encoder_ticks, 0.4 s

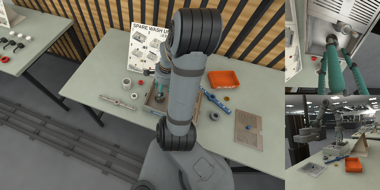R joints -59 39 22 127 -10 36 42, 413 234 916, 0 0 -100, -50 -86 0, 68. Torso joints 763. Base. Camera 2 192 1579, 46 17 -87, 35 -94 0
1377,2487,2298,3495,1939,2456,2523,68,763,0,0,2048

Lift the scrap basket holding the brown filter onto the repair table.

1375,2495,2325,3504,1951,2413,2529,68,763,0,0,2048
